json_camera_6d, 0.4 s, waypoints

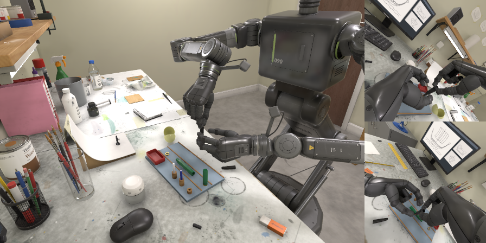R 60 6 691, 2 90 43, -58 36 -73, 0, tips 15 36 124, 16 56 126, 6 44 65, -10 41 58, -22 41 52. L 74 39 686, -63 -26 73, 77 -35 54, 31, tips 15 -24 124, 24 -70 125, 7 -70 126, -10 -40 66, -21 -39 60. Base. Camera 511, -4 -88 -48
{"right": {"position": [0.060, 0.006, 0.691], "rotation": [0.815, 0.236, -0.529, -0.579, 0.357, -0.733], "gripper": 0.000, "thumb": [0.015, 0.036, 0.124], "index": [0.016, 0.056, 0.126], "middle": [0.006, 0.044, 0.065], "ring": [-0.010, 0.041, 0.058], "little": [-0.022, 0.041, 0.052]}, "left": {"position": [0.074, 0.039, 0.686], "rotation": [-0.119, -0.898, -0.423, 0.766, -0.354, 0.537], "gripper": 0.031, "thumb": [0.015, -0.024, 0.124], "index": [0.024, -0.070, 0.125], "middle": [0.007, -0.070, 0.126], "ring": [-0.010, -0.040, 0.066], "little": [-0.021, -0.039, 0.060]}, "base": [0.000, 0.000, 0.000]}

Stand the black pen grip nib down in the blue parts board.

{"right": {"position": [0.061, 0.006, 0.691], "rotation": [0.815, 0.236, -0.529, -0.579, 0.357, -0.733], "gripper": 0.000, "thumb": [0.015, 0.044, 0.122], "index": [0.017, 0.050, 0.123], "middle": [0.006, 0.044, 0.065], "ring": [-0.010, 0.042, 0.057], "little": [-0.021, 0.040, 0.053]}, "left": {"position": [0.122, 0.039, 0.617], "rotation": [-0.122, -0.899, -0.420, 0.766, -0.354, 0.536], "gripper": 0.032, "thumb": [0.015, -0.023, 0.124], "index": [0.024, -0.070, 0.125], "middle": [0.007, -0.070, 0.126], "ring": [-0.010, -0.040, 0.065], "little": [-0.021, -0.040, 0.059]}, "base": [0.000, 0.000, 0.000]}
